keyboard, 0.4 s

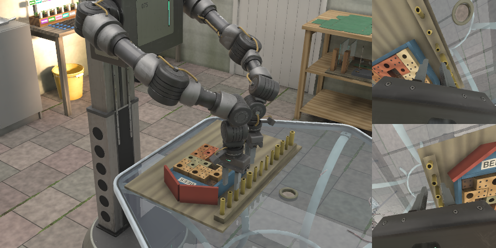R 161 919 1294, 0 100 0, -81 0 59, 34. L 241 912 1449, 0 100 0, 25 0 -97, 30. Base. Camera 1772, 0 47 88, 100 -1 0

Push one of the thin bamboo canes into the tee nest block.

R> f1 L> d23 f3 w3 q32
